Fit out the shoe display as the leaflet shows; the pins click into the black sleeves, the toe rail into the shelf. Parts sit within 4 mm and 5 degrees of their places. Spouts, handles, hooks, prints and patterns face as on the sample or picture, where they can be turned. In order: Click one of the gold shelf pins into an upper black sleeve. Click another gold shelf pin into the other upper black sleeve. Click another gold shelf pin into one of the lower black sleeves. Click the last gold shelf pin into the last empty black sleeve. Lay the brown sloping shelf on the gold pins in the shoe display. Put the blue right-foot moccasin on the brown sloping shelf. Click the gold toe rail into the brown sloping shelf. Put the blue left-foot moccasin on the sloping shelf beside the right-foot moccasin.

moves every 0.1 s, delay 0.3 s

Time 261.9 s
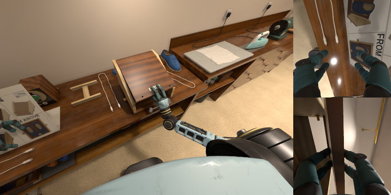C553 R513604350461451578525413458010t518469630i519495628m481496628r481470630e594609265 L349617284500600500467500594067t519541631i519459631m481458631r481541631e375555212

R501510500502500501500
R500510500501500501500
R500512501499500499500
R499513502496500498500
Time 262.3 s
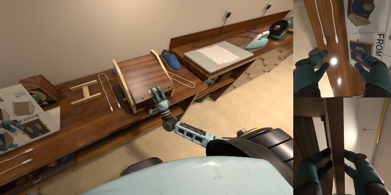C553 R512610350460452578524412459010t518469630i519495628m481496628r481470630e593609265 L349617284500600500467500594067t519541631i519459631m481458631r481541631e375555212

R499515503494500497500
R499515504493500497500
R499513504493500497500t500530492i500465446m500464445r500547480
R499511503494500497500i500466449m500465448r500549479
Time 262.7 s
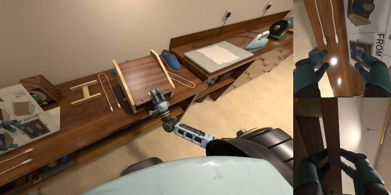C553 R512615351459459581521409465009t518468630i519493626m481494626r481468630e592610264 L349617284500600500467500594067t519541631i519459631m481458631r481541631e375555212

R499509502495500498500
R500507501497500498500t501533490i500468452m500467451r500551477
R501504500i500469454m500468452
R501502499
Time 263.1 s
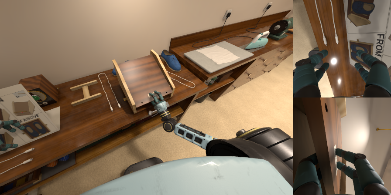C553 R511620353457469585516405474008t518466631i519490623m481491624r481466631e592610262 L349617284500600500467500594067t519541631i519459631m481458631r481541631e375555212

hold
hold
R501504499t500526494i500473468m500472467r500541486
R501505499t500509499i500489491m500488491r500515498
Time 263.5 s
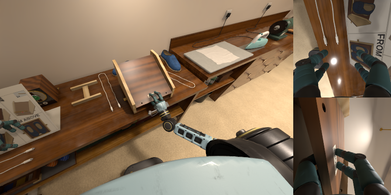C553 R511620354457471586515404475008t519466631i519490623m481491624r481467631e592610263 L349617284500600500467500594067t519541631i519459631m481458631r481541631e375556212

Rt500499500i500501500m500501500r500499500
Rt500496500i500502500m500502500r500496500
Rt500494500i500503499m500503499r500494500
Rt500483500i500534504m500534504r500483500
Ri500556503m500555502
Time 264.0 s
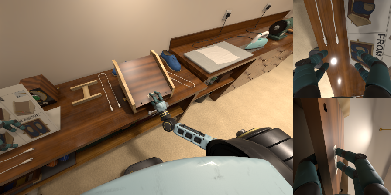C553 R511621354457470585515405474012t519465631i519493625m481494625r481466631e591611264 L349617284500600500467500594067t519541631i519459631m481458631r481541631e375556213

R502501498t500493500i500550503m500551502r500492499
R505503491t500503500i500527501m500527500r500501499
R509506484t500507500i500507501m500507501r500505500
R513508477t500505500r500504500
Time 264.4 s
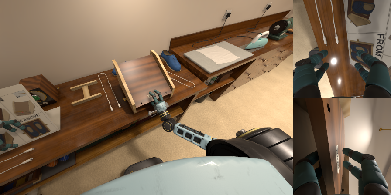C553 R511622354457470585516405474063t519450631i519529630m481529630r481452632e591611263 L349617284500600500467500594067t519541631i519459631m481458631r481541631e375556212

R515510473m500498501e514491490
R516510471e515491490
R516510472
R516505476
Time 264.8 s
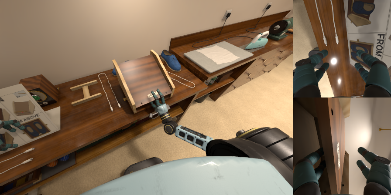C553 R513624349457470585515404475073t519455631i519544631m481545631r481455631e595609260 L349617284500600500467500594067t519541631i519459631m481458631r481541631e375556212

R517498483500501501500
R520483495500502500500
R523468508500503500500
R526453522500504500500
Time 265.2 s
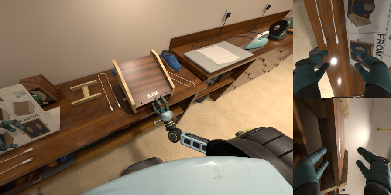C553 R519626339457471585515404475072t519456631i519544631m481544631r481456631e600605257 L349617284500600500467500594067t519541631i519459631m481458631r481541631e375556213

R527443532500504500500e522476508
R525438540500504500500e519477513
R523436545500504500500e514481516
R519438551e508487521
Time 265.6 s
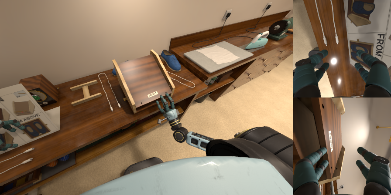C553 R527615343460471587514404475072t519456631i519544631m481544631r481456631e607598257 L349617284500600500467500594067t519541631i519459631m481458631r481541631e375556213

R515440554501500501500 L501500499
R513442557501498501500
R513442557501496501500
R515443553501496501500
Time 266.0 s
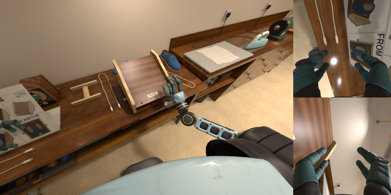C553 R534594360462472588513404475072t519456631i519544631m481544631r481456631e611592264 L349617284500600500467500594067t519541631i519459631m481458631r481541631e375556213

R516446546500496501500
R516455535
R513465525500499500500
R509479514
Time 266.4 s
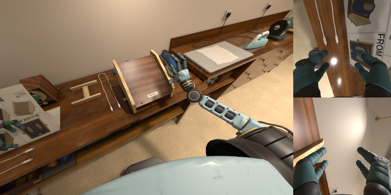C553 R538574379459470586515404474072t519456631i519544631m481544631r481456631e612587275 L349617284500600500467500594067t519541631i519459631m481458631r481541631e375556212

hold
R503498501500500500500
hold
R501500499
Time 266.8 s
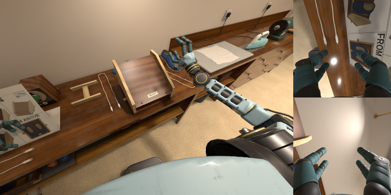C553 R541563387457471585516404475072t519456631i519544631m481544631r481456631e612583280 L349617284500600500467500594067t519541631i519459631m481458631r481541631e375555212

hold
hold
B502500504
B507502514
B515504530
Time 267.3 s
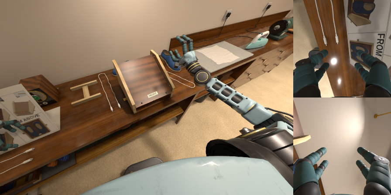C553 R542563387457471585516404475072t519456631i519544631m481544631r481456631e612583280 L349617284500600500467500594067t519541631i519459631m481458631r481541631e375556212

B523506545
B529508558
B533510567
B536511572
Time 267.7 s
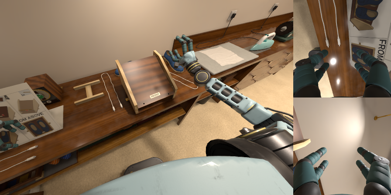C553 R541563388457470585516405475072t519456631i519544631m481544631r481456631e609583285 L349616285500600500467500594067t519541631i519459631m481458631r481541631e373556212

B536510572
B534510569
B531509562
B526507552
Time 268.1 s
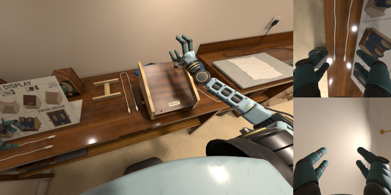C553 R541563387457471585516404475072t519456631i519544631m481544631r481456631e610583284 L349617284500600500467500594067t519541631i519459631m481458631r481541631e374556210

B519505538
B511503523
hold
hold
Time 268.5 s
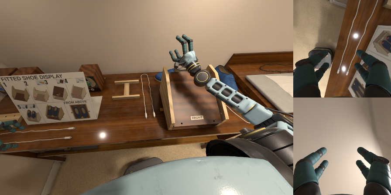C554 R542563387457471585515404475072t519456631i519544631m481544631r481456631e612583281 L349617284500600500467500594067t519541631i519459631m481458631r481541631e375555210

hold
hold
hold
hold
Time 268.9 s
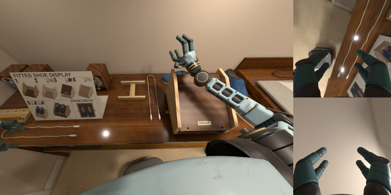C553 R542563387457470585516405475072t519456631i519544631m481544631r481456631e613583280 L349617284500600500467500594067t519541631i519459631m481458631r481541631e375555212

hold
hold
hold
L501499499
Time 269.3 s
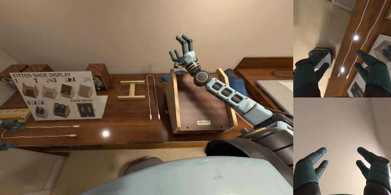C553 R542563387457471585516404475072t519456631i519544631m481544631r481456631e613583280 L349617284500600500467500594067t519541631i519459631m481458631r481541631e375556212

hold
hold
R506506503497498501500t500497500i500504500m500503500r500497500
R512511508493495502500t500485500i500516500m500515500r500485500
R520514518486491503500t500482501i500522500m500521500r500479500
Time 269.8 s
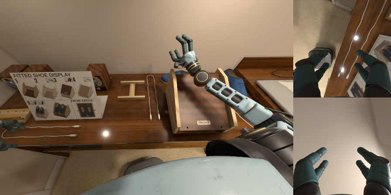C553 R542563387457471585516404475072t519456631i519544631m481544631r481456631e612583280 L349617284500600500467500594067t519541631i519459631m481458631r481541631e375556212

R526514527480488504500t500483500m500518500
R528515530473486504500i500510499
R526519528468486504500
R523523521463487501500
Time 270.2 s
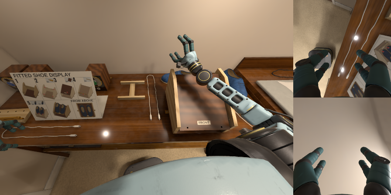C553 R545567391452478585519403486104t519440632i519560632m481559631r481441632e611586280 L349617284500600500467500594067t519541631i519459631m481458631r481541631e375555212

R521528514460490499500
R519530507458495494500
R517532503459500490500
R515531501461505484500
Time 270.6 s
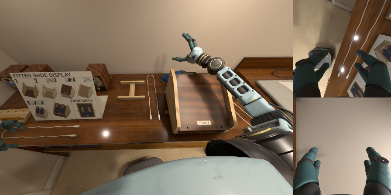C553 R553575401438508578522406527112t519434631i519566631m481566631r481434631e612577286 L349617284500600500467500594067t519541631i519459631m481458631r481541631e375555212

R513531500464510480500
R511530500468513476500
R510531500472516473500
R508532500476517471500
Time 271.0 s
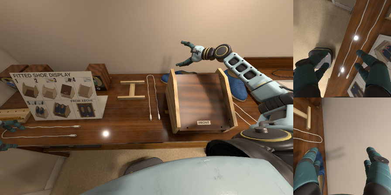C553 R558587402441550563512428568112t519434631i519566631m481566631r481434631e610568295 L349617284500600500467500594067t519541631i519459631m481458631r481541631e375555212

R507534500480517469500
R507537501483516470500
R507539502486514473500
R504535503491510480500
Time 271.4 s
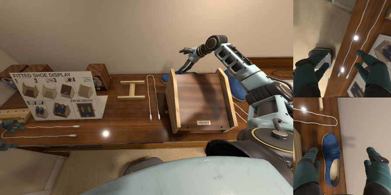C553 R563599402473583549507451587112t519434631i519566631m481566631r481434631e601568305 L349617284500600500467500594067t519541631i519459631m481458631r481541631e375555212

R502529504495506488500
R500518503498502494500
R500509501
R499503499
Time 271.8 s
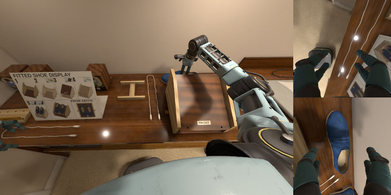C553 R567612403506593536509463593112t519434631i519566631m481566631r481434631e591569312 L349617284500600500467500594067t519541631i519459631m481458631r481541631e375555212

R500501499500500500500
R500500499
hold
hold
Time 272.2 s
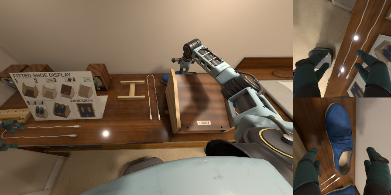C553 R566616404510593535509464593112t519434631i519566631m481566631r481434631e589570313 L349617284500600500467500594067t519541631i519459631m481458631r481541631e375555212

hold
R500500499
R500501499
hold
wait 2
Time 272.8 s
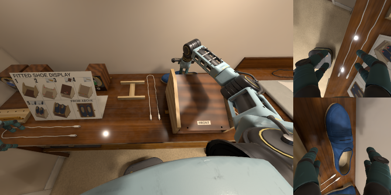C553 R566616404510593535509464593112t519434631i519566631m481566631r481434631e589570313 L349617284500600500467500594067t519541631i519459631m481458631r481541631e375555212

R501507502t500505500i500495500m500495500r500505500
R502515505
R503525509i500495500m500495500r500505500
R503531512t500504500i500495500m500496500r500504500
R503534513t500504500i500495500m500496500r500504500
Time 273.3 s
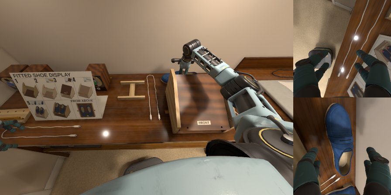C553 R566618404510593535509464593111t519437632i519564631m481564631r481437631e588571314 L349617284500600500467500594067t519541631i519459631m481458631r481541631e375555212

R503534512t500504500i500495500m500496500r500504500
R503529510t500504500i500495500m500496500r500504500
R502522507t500504500i500495500m500496500r500504500
R502513504t500504500i500495500m500496500r500504500
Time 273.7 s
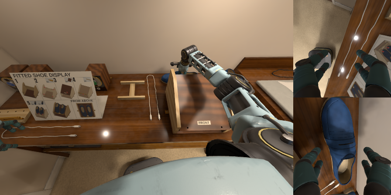C553 R567628409510593534509465593099t519442632i519558631m481558631r481442631e581574316 L349617284500600500467500594067t519541631i519459631m481458631r481541631e375555212

Rt500504500i500495500m500496500r500504500
Rt500499500i500495500m500496500r500504500
Ri500495500m500496500r500504500
R500500499i500501500m500501500r500504500
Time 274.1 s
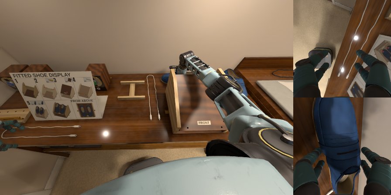C553 R568636411510593535509465593089t519447631i519552631m481554631r481447631e576575317 L349617284500600500467500594067t519541631i519459631m481458631r481541631e375555212

Ri500501500r500504500
Rt500499500r500504500
Rr500504500
Rr500504500
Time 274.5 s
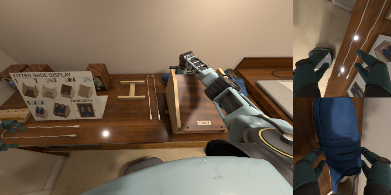C553 R568636411510593535509464593089t519445631i519550631m481553631r481452631e576575317 L349617284500600500467500594067t519541631i519459631m481458631r481541631e375555212

Rt500506501i500489501m500490501r500510500
Rt500524501i500464497m500465498r500534496
Rt500539496i500444485m500443487r500554483
Rt500542494i500439479m500438481r500559477
hold
Rt500539494i500439478
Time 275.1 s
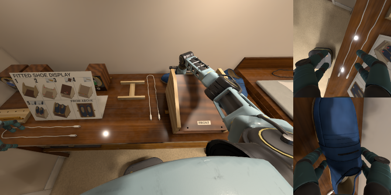C553 R568636412510593535509464593082t519449632i519548632m481550632r481456631e576575317 L349617284500600500467500594067t519541631i519459631m481458631r481541631e375555212

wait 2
R501490498
R501480497
R500466496
R499457495500499501500e513485500
R493447494499496501500e510481502
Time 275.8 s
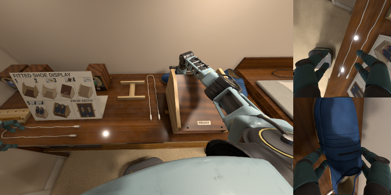C553 R568635411510593534509465593081t518450632i519547632m481549632r481456631e577574317 L349617284500600500467500594067t519541631i519459631m481458631r481541631e375555211

R486441493498493501500e505478505
R475437491496489502500
R467437488496485502500
R460441486496480503500
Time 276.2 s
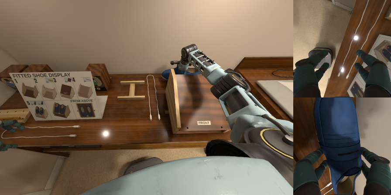C553 R566620410508594534507465594081t518450632i519547631m481549632r481456631e582569317 L349617284500600500467500594067t519541631i519459631m481458631r481541631e375555211

R458447483496477503500
R457455482497473503500
R458461481499471503500
R460466481501469502500
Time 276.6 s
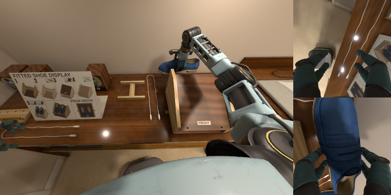C553 R555600406499595530490470595080t518451632i519547631m481549632r481456631e581562319 L349617284500600500467500594067t519541631i519459631m481458631r481541631e375555211

R461470480504468502500
R462474480506466501500
R462476479508465500500e500497500
R463478478511465499500e501497501
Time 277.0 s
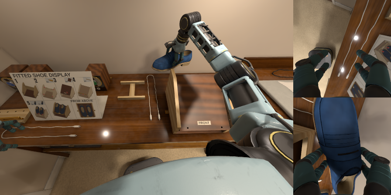C553 R540588400487595527459470586080t518451632i519547631m481549632r481456631e579560320 L349617284500600500467500594067t519541631i519459631m481458631r481541631e375555211

R462478477513465498500e502500499
R461479475515465497500e502500499
R459478473517465496500
R457477470518467494500
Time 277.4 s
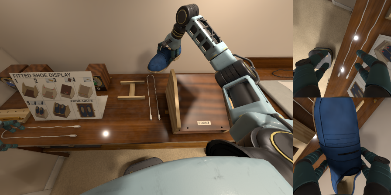C553 R527580393476593529429463559080t518451632i519547631m481549632r481456631e580560319 L349617284500600500467500594067t519541631i519459631m481458631r481541631e375555211

R455475468518469493500
R455473467517473494500
R458472469514478495500
R467475474511484496500
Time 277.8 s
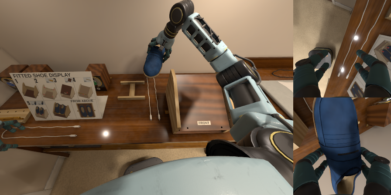C553 R512573385468588535410460518080t518451632i519547631m481549632r481456631e580559320 L349617284500600500467500594067t519541631i519459631m481458631r481541631e375555211

R476479481508489497500
R487487489
hold
hold
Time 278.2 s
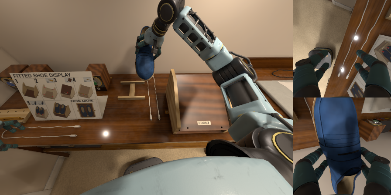C553 R498564375465584541407466488080t518451632i519547631m481549632r481456631e575557322 L349617284500600500467500594067t519541631i519459631m481458631r481541631e375555212

hold
hold
R502498499501500500500
B500502499
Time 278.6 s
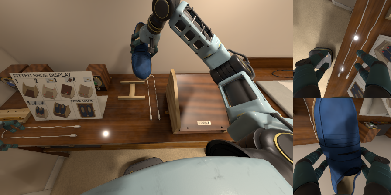C553 R495562374464584541407467484080t518451632i519547631m481549632r481456631e574556322 L349617284500600500467500594067t519541631i519459631m481458631r481541631e375555211

B500509495
R501498498 B500520489
B500531483
B499540478
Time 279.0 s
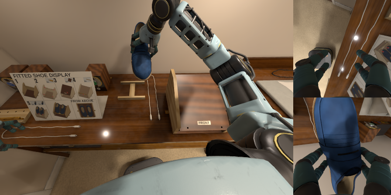C553 R495562374464583542407467484080t518451632i519547631m481549632r481456631e573556322 L349617284500600500467500594067t519541631i519459631m481458631r481541631e374555211

B499548475
B500554471
B501558469
B501560467
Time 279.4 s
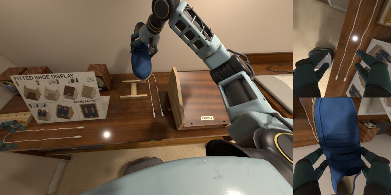C553 R495562373464583542407468484080t518451632i519547631m481549632r481456631e573556322 L349617284500600500467500594067t519541631i519459631m481458631r481541631e375555211

B500560468
B500557469
R502498498 B500553471
B500548474
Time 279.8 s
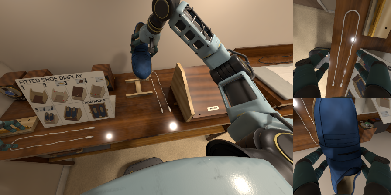C553 R495562374464584542407468484080t518451632i519547631m481549632r481456631e574556322 L349617284500600500467500594067t519541631i519459631m481458631r481541631e375555212

B500540478
B500531483
B500521489
B500511494
